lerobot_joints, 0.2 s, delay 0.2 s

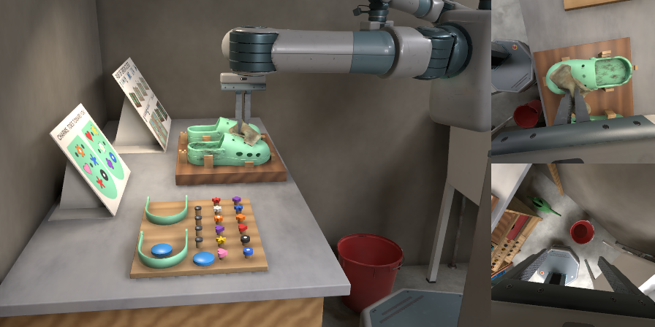R joints 99 33 -78 116 -76 102 -95, 506 -124 249, 0 0 -100, 0 -100 0, 128. L joints 98 72 -98 111 -88 94 8, 500 468 120, -7 6 -100, 52 86 1, 8. Torso joints 655. Base. Camera -581 1276 501, 75 -57 -34, -60 -80 0
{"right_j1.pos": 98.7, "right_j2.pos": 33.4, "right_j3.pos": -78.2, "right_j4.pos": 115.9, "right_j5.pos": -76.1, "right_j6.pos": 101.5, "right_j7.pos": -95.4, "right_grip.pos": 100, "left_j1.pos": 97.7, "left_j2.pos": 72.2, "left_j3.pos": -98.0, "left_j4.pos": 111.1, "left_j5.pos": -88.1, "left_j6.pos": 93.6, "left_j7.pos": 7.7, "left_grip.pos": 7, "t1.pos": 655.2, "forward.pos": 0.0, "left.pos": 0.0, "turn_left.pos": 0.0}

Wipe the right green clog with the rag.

{"right_j1.pos": 98.7, "right_j2.pos": 33.4, "right_j3.pos": -78.3, "right_j4.pos": 115.7, "right_j5.pos": -76.1, "right_j6.pos": 101.6, "right_j7.pos": -95.5, "right_grip.pos": 100, "left_j1.pos": 95.9, "left_j2.pos": 78.9, "left_j3.pos": -96.6, "left_j4.pos": 126.2, "left_j5.pos": -89.7, "left_j6.pos": 89.0, "left_j7.pos": 16.1, "left_grip.pos": 3, "t1.pos": 655.1, "forward.pos": 0.0, "left.pos": 0.0, "turn_left.pos": 0.0}
